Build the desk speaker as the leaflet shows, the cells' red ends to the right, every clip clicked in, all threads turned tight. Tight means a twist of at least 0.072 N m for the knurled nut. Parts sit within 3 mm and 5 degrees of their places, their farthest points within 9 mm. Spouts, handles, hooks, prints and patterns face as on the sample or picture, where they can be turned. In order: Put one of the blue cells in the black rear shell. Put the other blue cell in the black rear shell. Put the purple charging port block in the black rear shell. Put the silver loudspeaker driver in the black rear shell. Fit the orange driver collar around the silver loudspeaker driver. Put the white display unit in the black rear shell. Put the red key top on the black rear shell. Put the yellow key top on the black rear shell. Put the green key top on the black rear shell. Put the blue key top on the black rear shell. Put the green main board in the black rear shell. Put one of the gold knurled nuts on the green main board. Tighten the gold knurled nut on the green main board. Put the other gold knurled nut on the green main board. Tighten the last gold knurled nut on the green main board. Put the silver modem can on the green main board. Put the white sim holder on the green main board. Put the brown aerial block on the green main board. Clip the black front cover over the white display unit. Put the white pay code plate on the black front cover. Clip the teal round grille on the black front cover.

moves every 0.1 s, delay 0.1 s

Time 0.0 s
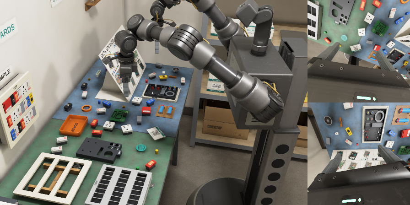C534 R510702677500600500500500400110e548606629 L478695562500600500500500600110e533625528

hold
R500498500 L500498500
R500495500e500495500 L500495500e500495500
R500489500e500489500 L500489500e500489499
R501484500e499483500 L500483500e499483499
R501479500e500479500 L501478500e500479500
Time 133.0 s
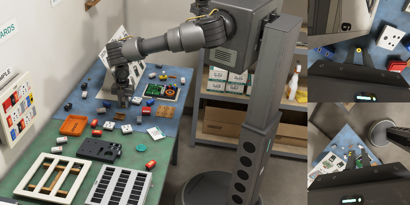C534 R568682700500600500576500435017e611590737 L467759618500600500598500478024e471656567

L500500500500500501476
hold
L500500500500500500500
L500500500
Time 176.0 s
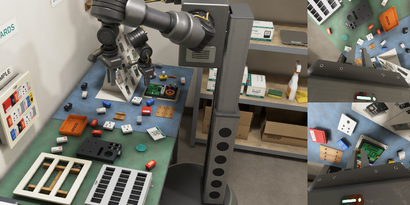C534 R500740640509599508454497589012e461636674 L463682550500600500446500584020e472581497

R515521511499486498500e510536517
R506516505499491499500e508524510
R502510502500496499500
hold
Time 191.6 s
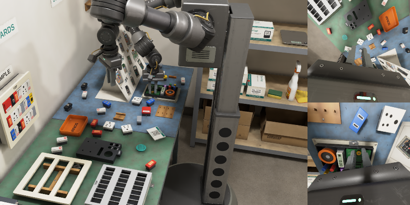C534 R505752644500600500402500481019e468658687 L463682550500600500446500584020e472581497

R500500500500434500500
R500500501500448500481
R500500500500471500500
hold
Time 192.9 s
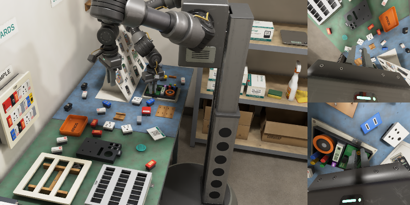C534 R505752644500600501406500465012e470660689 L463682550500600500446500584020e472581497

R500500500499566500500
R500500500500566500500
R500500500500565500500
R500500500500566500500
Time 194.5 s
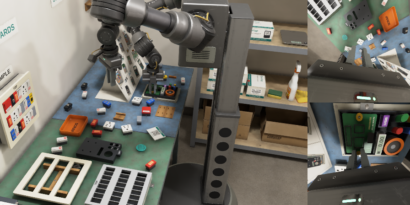C534 R505753644500600500600500491012e471663691 L463682550500600500446500584020e472581497

R500500500500552500500
R500500500500528500500
R500500500500509500500
hold
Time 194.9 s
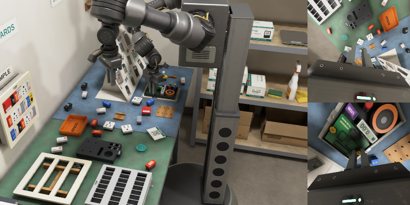C534 R505753644500600500571500429012e472664692 L463682550500600500446500584020e472581497

hold
R500500500500500500510
R500500500500500500507
hold
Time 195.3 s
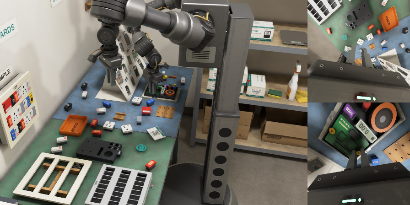C534 R505753644500600500570500429013e472664692 L463682550500600500446500584020e472581497

hold
R501500500500496500500
R501500500500475500500
R500500500500452500500e497495496
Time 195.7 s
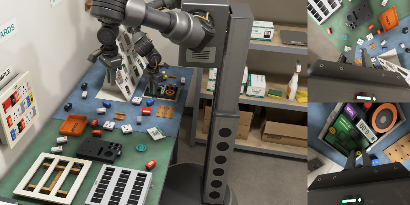C534 R505753644500600500574500432019e472664692 L463682550500600500446500584020e472581497

R500499500500438500500
R500499500500435500500
R500500500500434500500
R500500500500434500500e496494496
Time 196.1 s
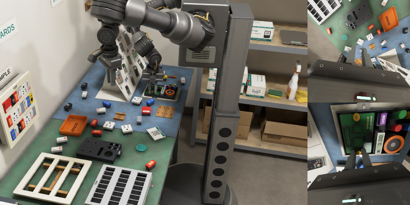C534 R505753644500600500600500508019e471662690 L463682550500600500446500584020e472581497

R500500500500434500500
R500500500500434500500
R500500500500434500500e497495496
R500500500500434500500
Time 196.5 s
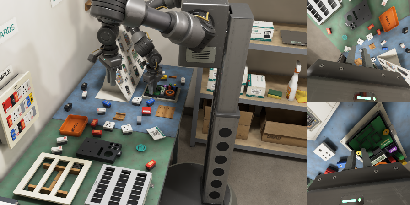C534 R505753644500600500556500583019e470660689 L463682550500600500446500584020e472581497

R500500501500435500500
R501500500500435500500e496494496
R501500500500434500500e498498499
R500499500500434500500e502503504
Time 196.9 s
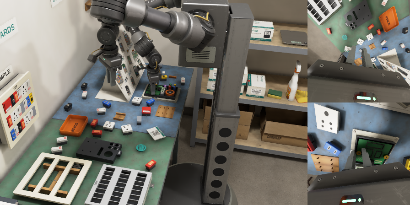C534 R505753644500600500470500596019e469658687 L463682550500600500446500584020e472581497

R500500500500434500500
R500500500500434500500
R500500500500434500500
R500500500500434500500
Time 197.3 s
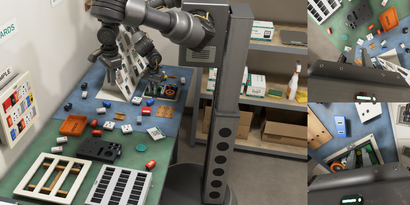C534 R505753644500600500407500536019e469659687 L463682550500600500446500584020e472581497

R500500500500434500500e501503504
R500500500500434500500
R501500501500435500500
R500500500500438500481
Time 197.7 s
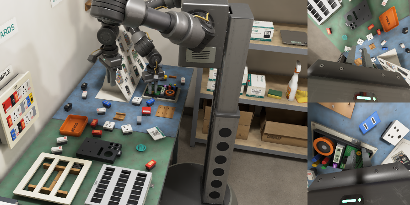C534 R505753644500600500414500450019e469659688 L463682550500600500446500584020e472581497

R500500500500459500500
R500500500500482500500
hold
R500500500500504500500
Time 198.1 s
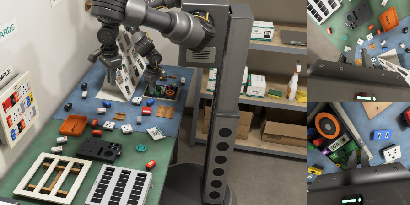C534 R505753644500600500446500416012e468658687 L463682550500600500446500584020e472581497

R500500500500525500500
R500500500500548500500
R500500500500562500500
R500500500500565500500
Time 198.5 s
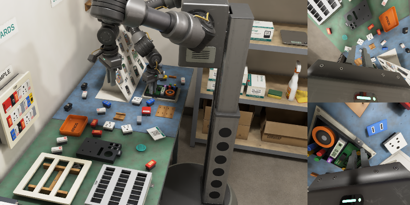C534 R505753644500600500417500445012e469659688 L463682550500600500446500584020e472581497

R500500500500566500500e502504504
R500500500500567500500
R500500500500566500500
R500499500500566500500
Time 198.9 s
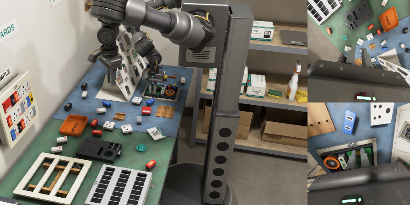C534 R505753644500600500405500531012e470661689 L463682550500600500446500584020e472581497

R500500500499565500500e502502504
R500500500499566500500
R500500500500566500500
R500500500500567500500
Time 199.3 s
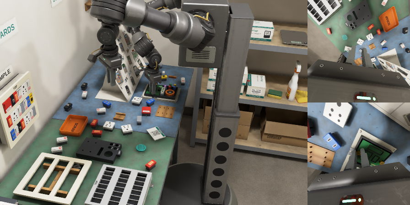C534 R505753644500600500464500593012e471663690 L463682550500600500446500584020e472581497

R500500500500567500500e499498499
R500500500500567500500e496494497
R500500500500566500500
R500500500500566500500
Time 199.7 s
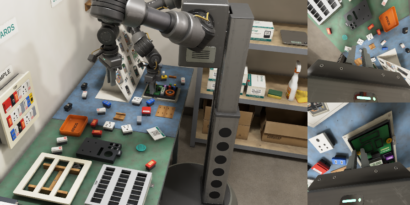C534 R505753644500600501551499586012e471663690 L463682550500600500446500584020e472581497

R500500500499567500500e504504505
R500500500499566500500
R500500500500566500500e497495497
R500500499500567500500e496494494
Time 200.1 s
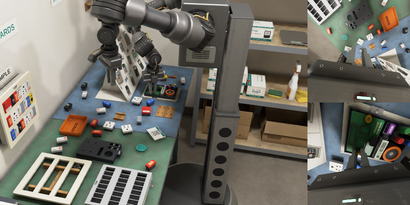C534 R505753644500600500599500514012e472664692 L463682550500600500446500584020e472581497

R500500499500566500500
R500500500500563500500
R500500500500542500500
R501500501500518500500
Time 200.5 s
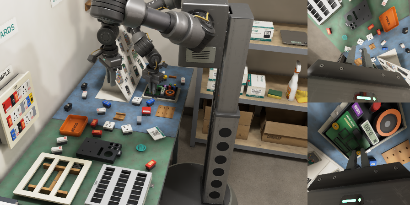C534 R505753644500600500576500435013e472663691 L463682549500600500446500584020e472581497

hold
R500500500500501500500
hold
R500500500500504500500
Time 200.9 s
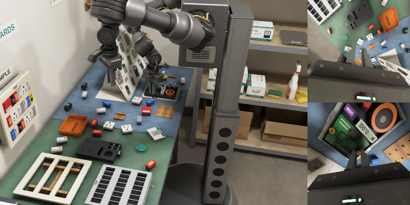C534 R505753644500600500571500429012e472664691 L463682550500600500446500584020e472581497

R500500500500511500500e499498499
R500500500500512500500
R500500500500508500500
hold
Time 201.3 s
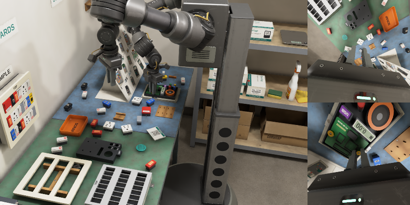C534 R505753644500600500563500422012e472663691 L463682550500600500446500584020e472581497

hold
R500500500500501500510
R500500500500501500507
hold
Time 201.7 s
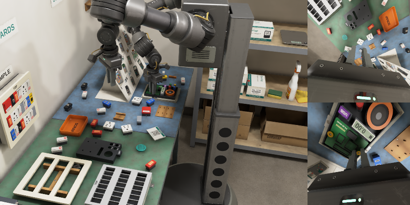C534 R505753644500600500562500421014e472663691 L463682550500600500446500584020e472581497

hold
R501499500 L500500500500499500500
R501493500 L498502499500495500500
R499485501 L496505497500489500500
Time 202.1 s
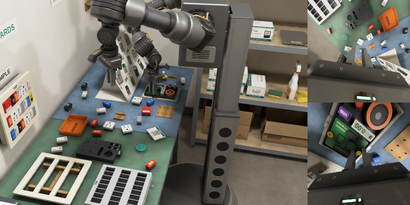C534 R505752644500600500561500421019e472663691 L463682550500600500445500583020e472581497

R492474505e485467497 L492511494500480500500e496515494
R484466512e483453506 L489515492500471500500e495523490
R473464521e490450526 L487518491500465500500
R464468528e501456544 L486518491500462500521
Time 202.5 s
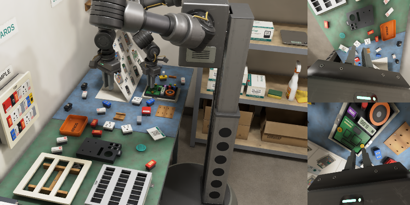C534 R501742647500600500561500421019e467653691 L460686547500600500422500563020e471586495

R459471532e508459552 L487518492500462500500
R460472534e513462549 L488517493500462501500
R464467532e514459545 L488517492500462501500
R469461528 L487517490500462501500
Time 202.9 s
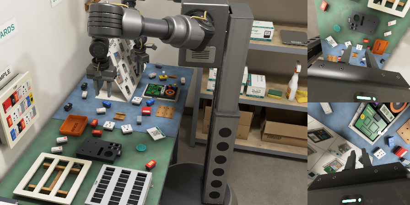C534 R486730660500600500561500421019e469636709 L454693544500600500401500515041e469593493

R479452521 L486519489500462500500
R488447517 L485520489500462500500
R492445516 L485520490500462500500
R492444517e519449517 L484521489500462500500
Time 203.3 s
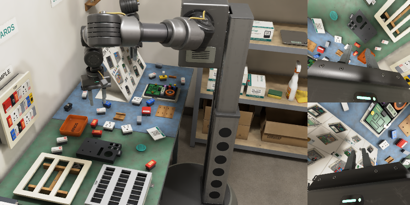C534 R478711668500600500561500421019e475618722 L449701540500600500407500464041e468600491

R492444517500499500500e523442514 L483523489500462501500
R491447516e525447512 L482525488500461501500
R492457513e523462511 L481526487500462501500
R493466510 L480526486500462500500
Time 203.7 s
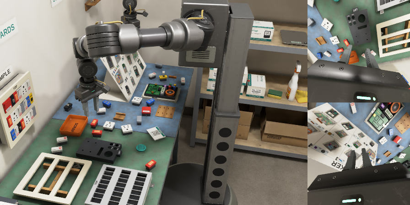C534 R474689674500600500562500421019e484597728 L442710535500600500438500422041e467608490

R496479506 L479526487500462500500
R497489503 L479526487500462500500
R498496501 L479527487500462501500e496521505
L480527486499462501500
